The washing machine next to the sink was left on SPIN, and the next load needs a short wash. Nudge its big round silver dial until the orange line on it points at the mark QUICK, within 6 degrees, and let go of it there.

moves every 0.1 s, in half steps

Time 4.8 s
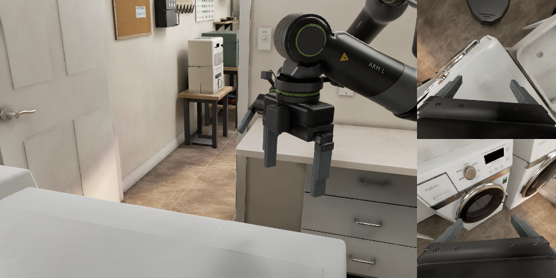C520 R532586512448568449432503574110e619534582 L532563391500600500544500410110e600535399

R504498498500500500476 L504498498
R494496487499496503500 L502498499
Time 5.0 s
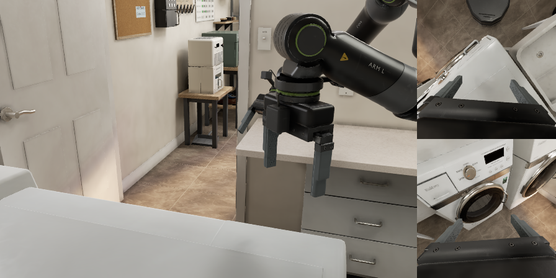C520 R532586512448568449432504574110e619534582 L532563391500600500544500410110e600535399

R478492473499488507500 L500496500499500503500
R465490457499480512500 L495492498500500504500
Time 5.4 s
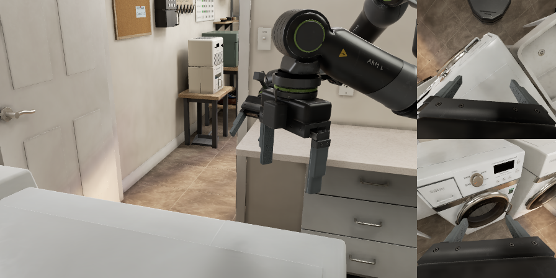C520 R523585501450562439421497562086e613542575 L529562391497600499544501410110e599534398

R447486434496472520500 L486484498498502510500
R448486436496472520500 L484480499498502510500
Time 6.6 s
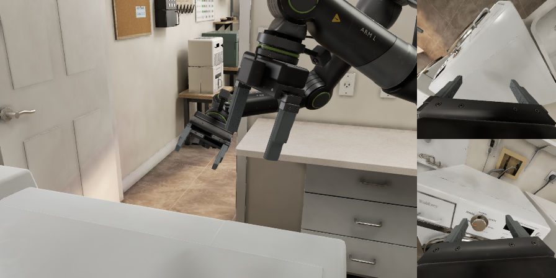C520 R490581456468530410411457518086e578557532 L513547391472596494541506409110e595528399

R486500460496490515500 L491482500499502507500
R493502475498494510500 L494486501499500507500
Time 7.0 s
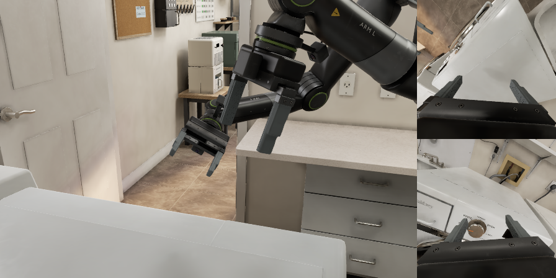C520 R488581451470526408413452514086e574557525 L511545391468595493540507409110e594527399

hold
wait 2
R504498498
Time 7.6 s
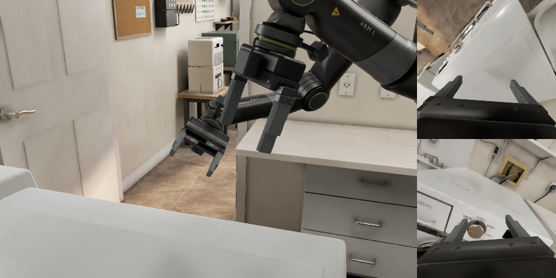C520 R488581451470526408413452515086e574557525 L512545390468595493540507409110e594527399

R508496498 L508496498
hold
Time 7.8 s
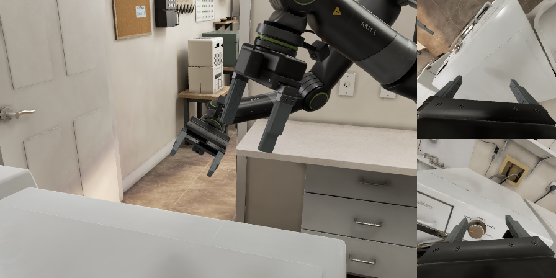C520 R489581451470526408413452515086e574557525 L512544390468595493540507409110e594527399

hold
hold
R502498499 L504502498
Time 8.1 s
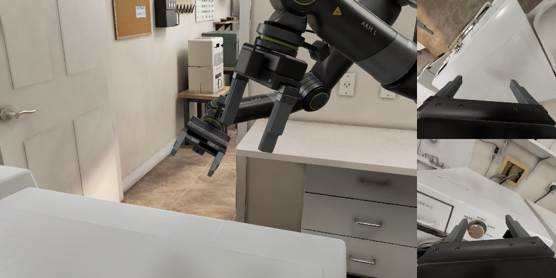C520 R489581451470526408413452515086e575557525 L512544390468595493540507409110e594527399

R502508499e493508494 L504510498e498508496
R504524498e493524494 L504524500e496522497
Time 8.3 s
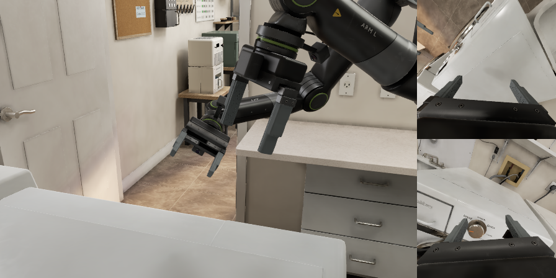C520 R488582451470526408413452515086e574558525 L512546390468595493540507409110e595528399

R504538498e495536494 L504538500e496534497
R504546498e494540492 L504548500e499540498
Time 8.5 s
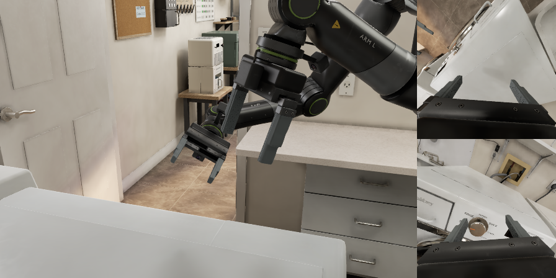C520 R489585451470526408413452515086e574562525 L512549390468595493540507409110e595532399

R502548499e494538492 L504548498e499542498
R502544499e495538494 L504544498e499538498
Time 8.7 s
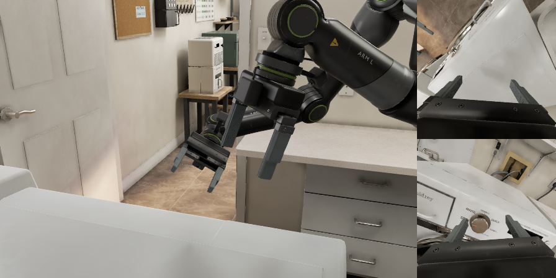C520 R488593451470526408413452515086e574567524 L512556390468595493540507409110e595538399

R504536500e496538495 L504538500e496536497
R504534500e496538495 L504536500e496536497
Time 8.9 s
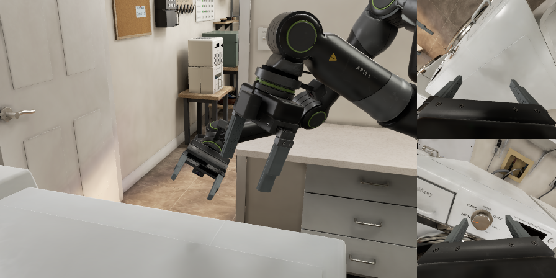C520 R488597451470526408413452515086e574572524 L512561390468595493540507409110e595542399

R504538500e493538494 L504538500e498536496
R504538498e495538494 L504540498e498536496
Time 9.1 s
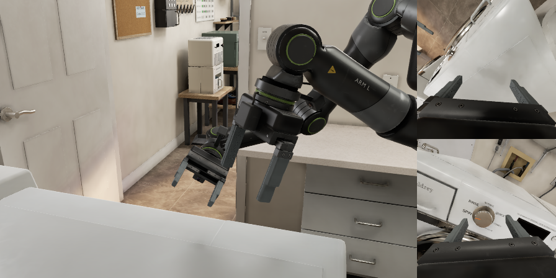C520 R489602451470526408413452515086e574576524 L512565390468595493540507409110e595547399

R504536498e493538494 L504538498e496534497
R502528499e495538498 L504528498e496532495
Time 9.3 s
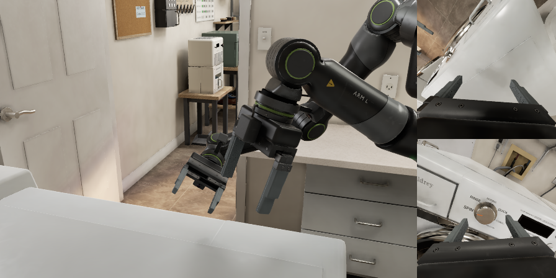C520 R489605451470526408413452515086e574581524 L512569390468595493540507409110e595552399

R502514499e495526498 L504514498e494520496
hold
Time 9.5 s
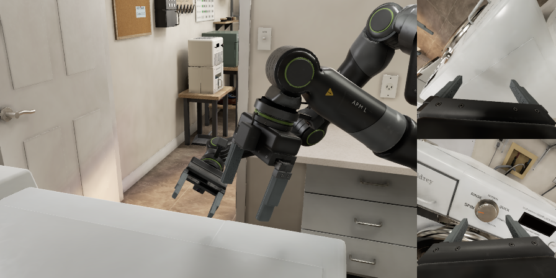C520 R488609451470526408413452515086e574584525 L512572390468595493540507409110e594555398

hold
R504498500 L504498500
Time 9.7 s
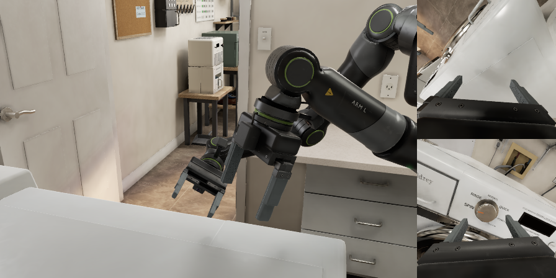C520 R488608451470526408414452515086e574584525 L512572390468595493540507409110e594554398

hold
hold
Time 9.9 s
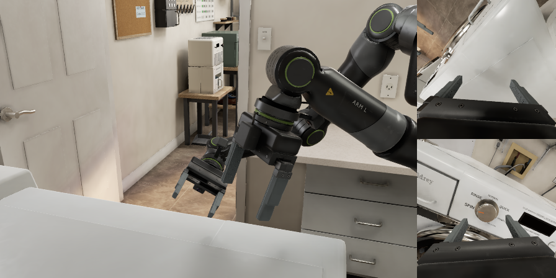C520 R489608451470526408413452515086e574584525 L512572390468595493540507409110e594554398

R498506486
R491514471
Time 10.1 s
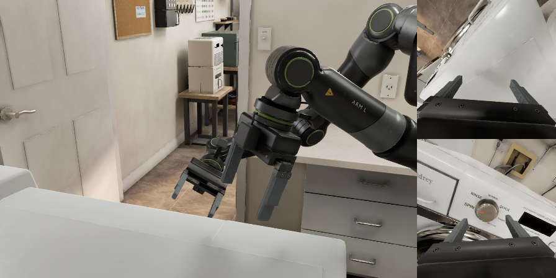C520 R488609450470526408413452515086e574584524 L512572390468595493540507409110e594554398

R486518460501502502500
R485520454
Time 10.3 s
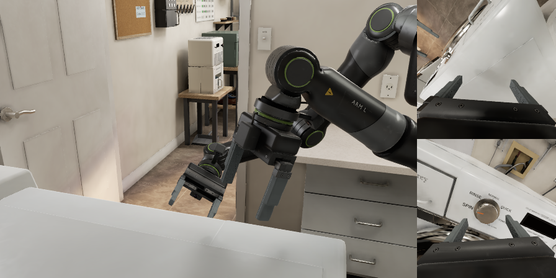C520 R486612445470526408414452515086e572584519 L512572390468595493540507409110e594554398

R484518452498502501500
R485516454
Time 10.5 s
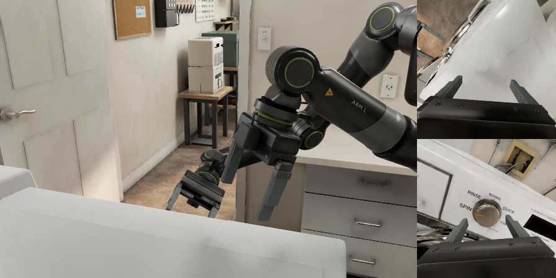C520 R484614440469525408414452516086e569583514 L512572390468595493540507409110e594554398

R490512460
R493506470
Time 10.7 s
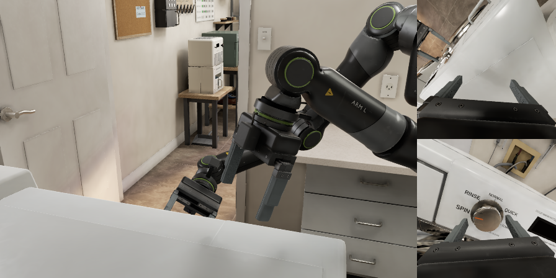C520 R482616435469525408414452516086e567581509 L512572390468595493540507409110e594554399

R497504479
R498500486501502502500
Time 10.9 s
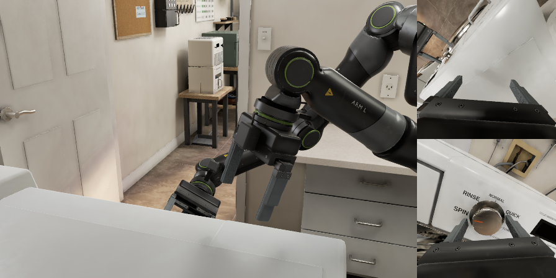C520 R482616433469525408414452516086e565580506 L512572390468595493540507409110e594554399

hold
R504496498
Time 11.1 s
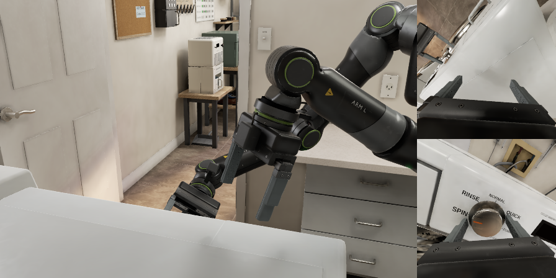C520 R481617432468525409414451517086e565580506 L512572390468595493540507409110e594554399

R504496500500500500471
hold
hold
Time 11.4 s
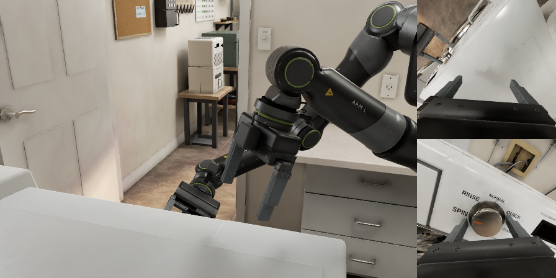C520 R481617432468525409414451517086e565580506 L512572390468595493540507409110e594554399

hold
hold
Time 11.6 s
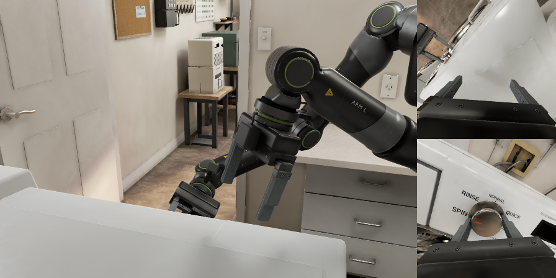C520 R481617432468525409414451517067e565580506 L512572390468595493540507409110e594554399

R506498499
hold
hold
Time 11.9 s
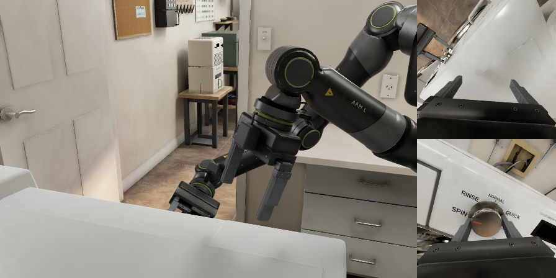C520 R481617432468525409414451517066e565580506 L512572390468595493540507409110e594554399

R506498499491506476500
R506498499482514447500
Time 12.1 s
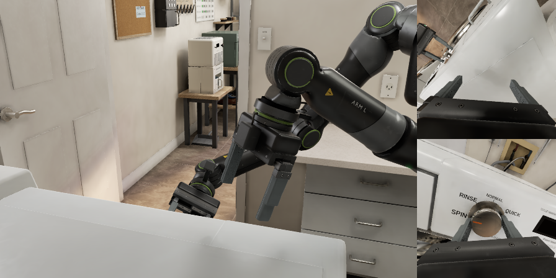C520 R481617432468525409409464522065e565580506 L512572390468595493540507409110e594554399

R506498499473520424500
R506498499469524409500
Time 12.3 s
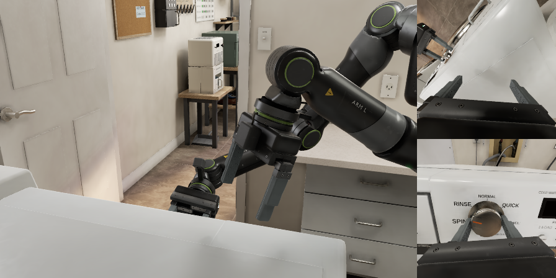C520 R481617432468525409406487530065e565580506 L512572390468595493540507409110e594554399

R506498499467524405500
R506498499464524404500
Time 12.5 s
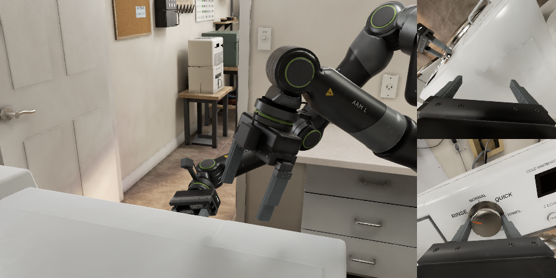C520 R481617432467525409415535540065e565580506 L512572390468595493540507409110e594554399

R504498500463524402500
R504498500464524404500
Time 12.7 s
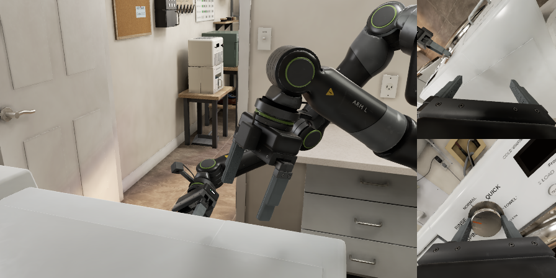C520 R481617432467526409439568541066e566580506 L512572390468595493540507409110e594554399

R504498500463524402500
R504498500463524402500
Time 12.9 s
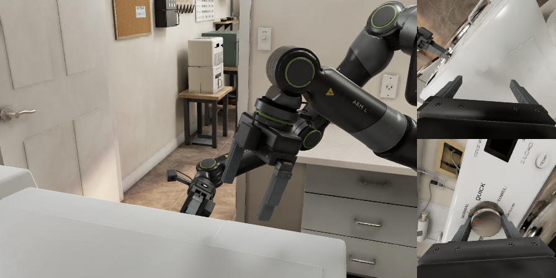C520 R481617432467526409465586538066e566580506 L512572390468595493540507409110e594554399

R504498500462524403500
R504498500463526407500
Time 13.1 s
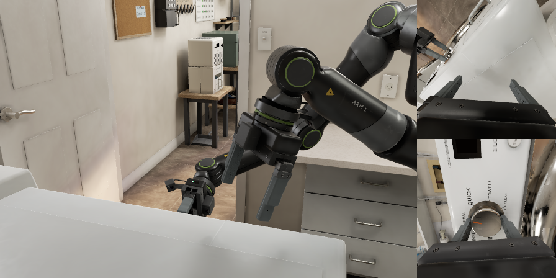C520 R481616432468527409512596524066e565580506 L512572390468595493540507409110e594554399

R504498500467522420500
R504500500474518439500
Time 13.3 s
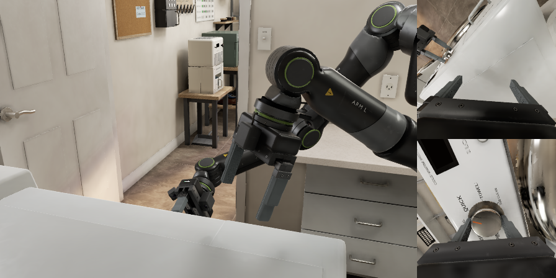C520 R481616432469527409541591513066e565579505 L512572390468595493540507409110e594554399

R504500500481512460500
R504500500488508479500
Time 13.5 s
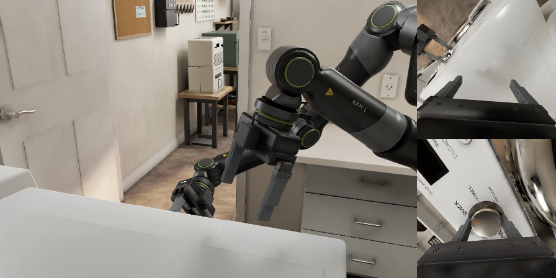C520 R481616432470526408552585507066e564579505 L512572390468595493540507409110e594554399

R504500500494506492500
hold
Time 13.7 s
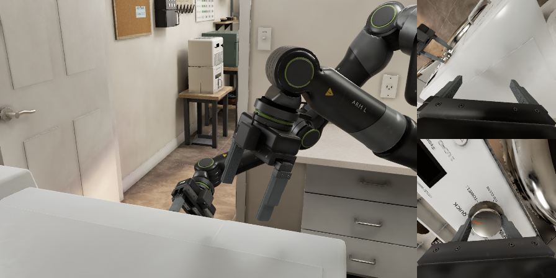C520 R481616432469526409555583506066e564579505 L512572390468595493540507409110e594554399

hold
R504500500496502502520
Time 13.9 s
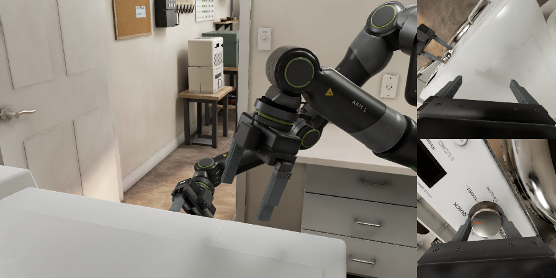C520 R481616432469526408555583506066e565579505 L512572390468595493540507409110e594554399

hold
hold
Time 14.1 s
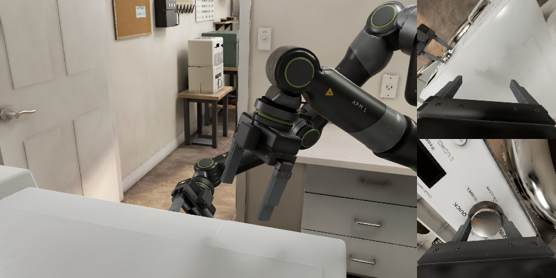C520 R481616432470526408555583506066e564579505 L512572390468595493540507409110e594554399

hold
hold
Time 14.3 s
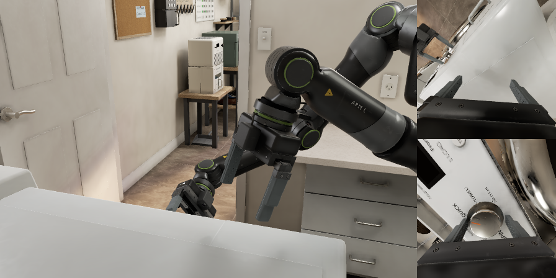C520 R481617432469525408555584504086e565579505 L512572390468595493540507409110e594554399

hold
R505494502501502502510
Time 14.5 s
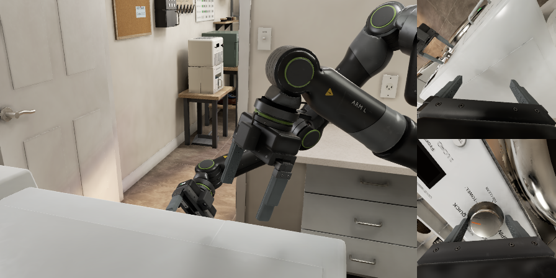C520 R481617432468525408554584504092e565580505 L512572390468595493540507409110e594554399

R511490519
R519486540
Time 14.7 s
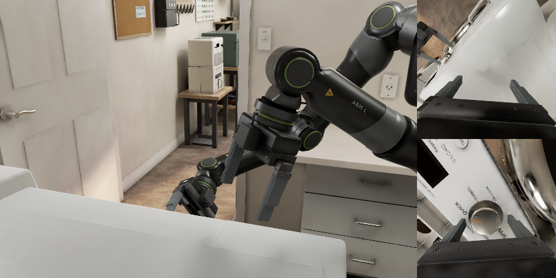C520 R482616435468525409554584504096e567581507 L512572390468595493540507409110e594554399

R525480563
R532474578
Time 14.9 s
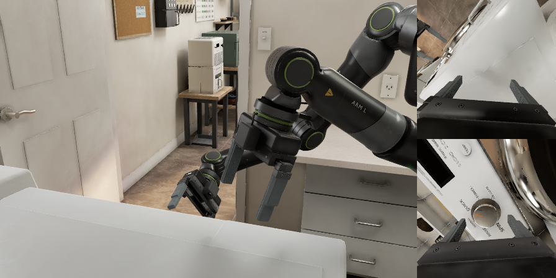C520 R485614443468525409554584504096e570583514 L512572390468595493540507409110e594554399

R532474582
R530478574
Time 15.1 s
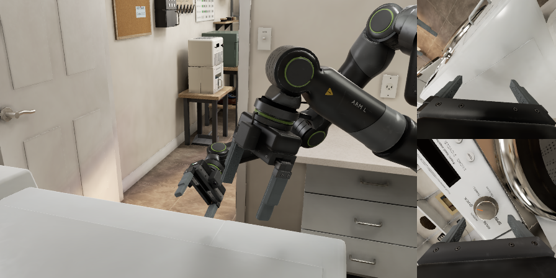C520 R488611452467526409554584504096e575585523 L512572391468595493540507409110e594554399

R524482557498498501500
R518486538
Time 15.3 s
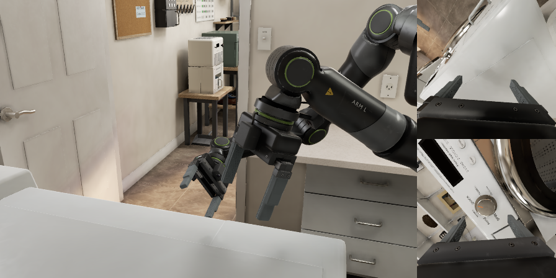C520 R490610458468525409554584504096e577585530 L512572391468595493540507409110e594554398

R508492518
hold
